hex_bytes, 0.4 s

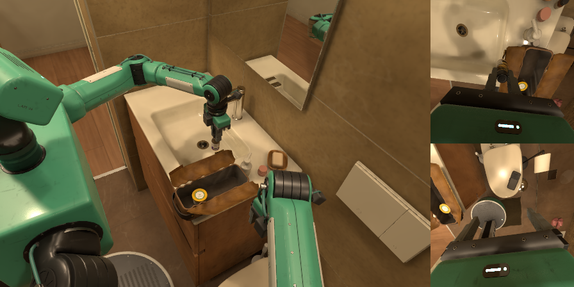R 151 639 295, 0 100 0, 49 0 -87, 110. L 32 719 725, 3 100 4, 47 2 -88, 23. Camera 910, 3 72 69, 100 -4 0

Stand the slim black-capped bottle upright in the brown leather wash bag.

7FF80580180080080000073EC3F7DC7EF80B8F3FFD
